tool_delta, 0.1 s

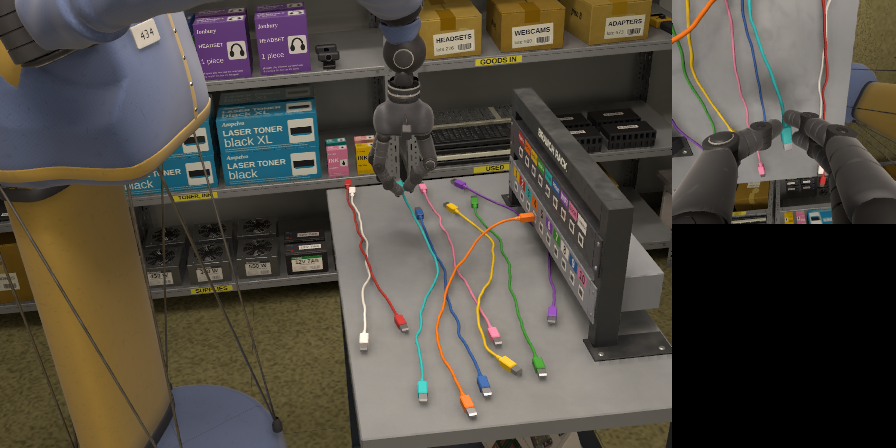R 81 694 1386, -4 100 3, -100 -4 6, 6, tips 0 -13 176, 15 8 178, -15 22 178. Base. Camera 802, -3 49 87, 100 7 0

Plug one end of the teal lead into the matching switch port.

R513470488498499525494t500508496i500491496m500492497 B500500500
